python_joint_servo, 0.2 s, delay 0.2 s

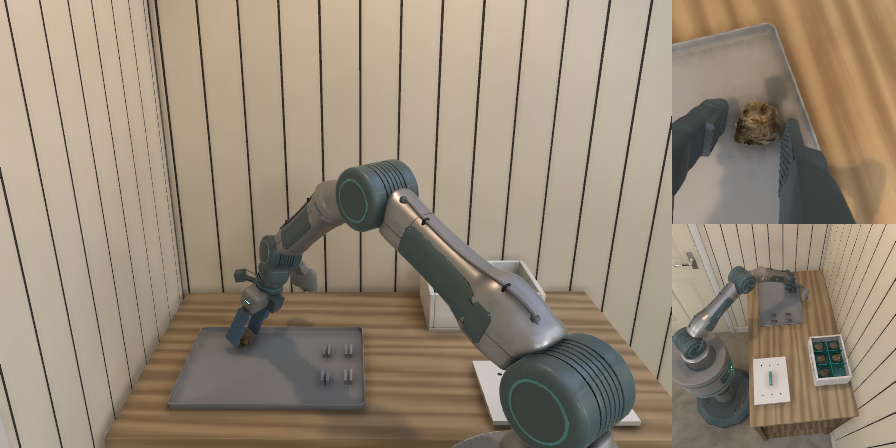R joints -59 59 70 15 27 152, 417 689 35, 11 41 -91, 97 -26 0, 57. Torso joints 216. Base. Camera -646 42 755, 87 35 -35, 37 -93 -2
arm.servo_j([-1.023, 1.031, 1.221, 0.258, 0.476, 2.648])
arm.gripper.move(0.057)
torso.move(0.216)
base.move(0.000, 0.000, 0.000)

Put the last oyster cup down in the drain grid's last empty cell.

arm.servo_j([-1.025, 1.045, 1.211, 0.260, 0.469, 2.648])
